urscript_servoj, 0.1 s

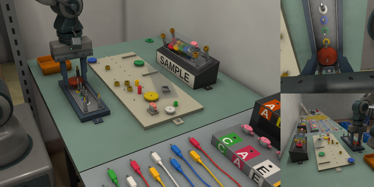R joints 0 -14 11 140 3 54 -81, 304 55 861, -1 0 -100, -100 0 1, 46. Torso joints 332. Camera 112 -695 1275, 41 74 -53, 88 -48 1
servoj([0.0056, -0.2449, 0.1940, 2.4439, 0.0571, 0.9444, -1.4220])
rq_move(149)
set_torso([0.332])

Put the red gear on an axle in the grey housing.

servoj([0.0044, -0.2349, 0.1959, 2.4582, 0.0560, 0.9179, -1.4193])
rq_move(172)
